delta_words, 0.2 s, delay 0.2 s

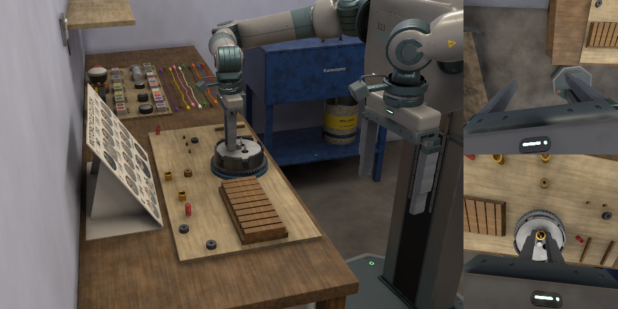R -16 658 1326, 0 100 0, -25 0 97, 26. L 276 472 766, 0 100 0, -41 0 91, 128. Base. Camera 1552, -1 46 89, 100 2 0

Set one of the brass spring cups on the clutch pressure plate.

R down 6 close 25 L right 0 tipaway 0 B500500500
